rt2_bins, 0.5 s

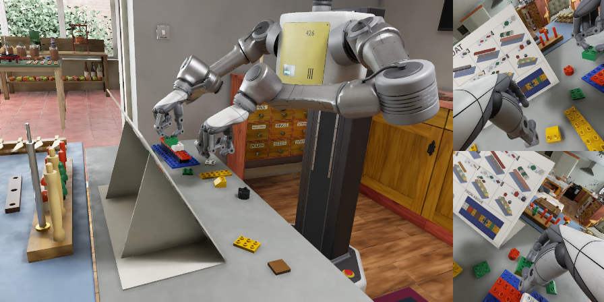R 582 -81 94, 0 16 -99, 100 6 1, 6, tips 17 34 122, 18 65 124, 7 48 68, -11 47 60. L 543 131 96, 0 -7 -100, -99 12 -1, 16, tips 16 -28 123, 17 -74 124, 6 -47 80, -11 -43 71. Base. Camera 985 863 414, -52 -79 -33, -85 53 5

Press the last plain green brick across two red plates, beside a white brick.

0 101 126 116 127 128 107 255 128 128 128 128 128 128 128 128 128 128 128 128 131 225 135 136 127 120 217 128 128 128 128 128 128 128 128 128 128 128 128 128 128 128
